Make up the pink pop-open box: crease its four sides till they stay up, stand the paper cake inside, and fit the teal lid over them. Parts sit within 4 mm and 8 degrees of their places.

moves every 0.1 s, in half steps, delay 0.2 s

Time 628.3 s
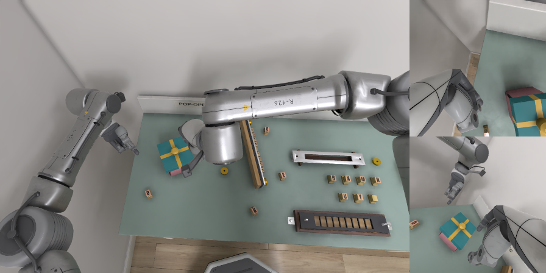C563 R491652319500600499445501583034t513516634i516586635m507547580r489544571e590579306 L440678327560557444542418461000t522453587i519448634m507453580r489456572e419618255

hold
hold
hold
hold
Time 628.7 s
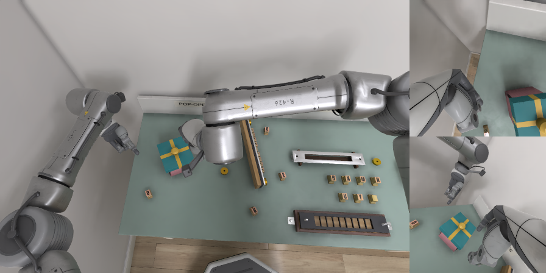C563 R491652319500600499445501583034t513516634i516586635m507547580r489544571e590579306 L440677327560557444542418461000t522453587i519448634m507453580r489456572e419618255

hold
hold
hold
hold
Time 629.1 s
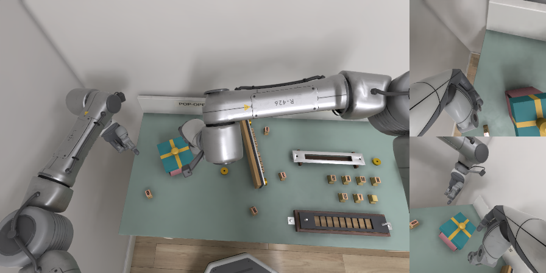C563 R491652319500600499445501583034t513516634i516586635m507547580r489544571e590579306 L440677327560557444542418461000t522453587i519448634m507453580r489456572e419618255

done
